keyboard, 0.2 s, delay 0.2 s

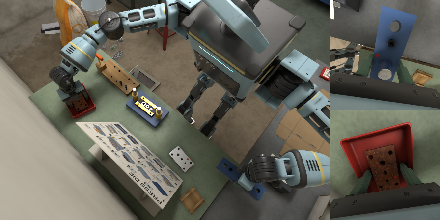R -410 921 503, 1 100 1, 84 -1 55, 74. L 349 853 114, -1 100 0, -63 -1 -77, 56. Base. Camera 938, 4 89 45, 100 -4 0

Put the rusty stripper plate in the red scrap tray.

R> d4 r30 s1 L> x10
